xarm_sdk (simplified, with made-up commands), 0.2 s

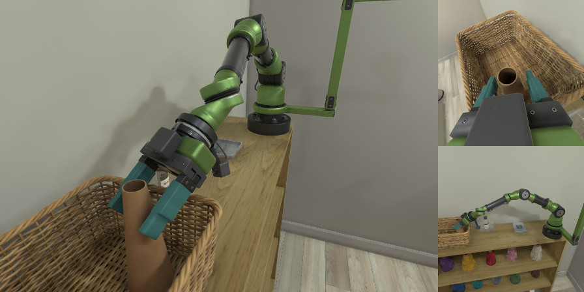R 743 -49 137, 77 -28 -57, -34 -94 0, 64. Camera 947 148 357, -85 -32 -42, -35 94 -1
arm.set_servo_cartesian([743.0, -49.3, 136.9, 179.9, -55.1, -19.8])
arm.set_gripper_position(579)

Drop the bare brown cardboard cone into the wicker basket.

arm.set_servo_cartesian([726.2, -43.5, 166.9, 179.9, -55.2, -19.8])
arm.set_gripper_position(850)
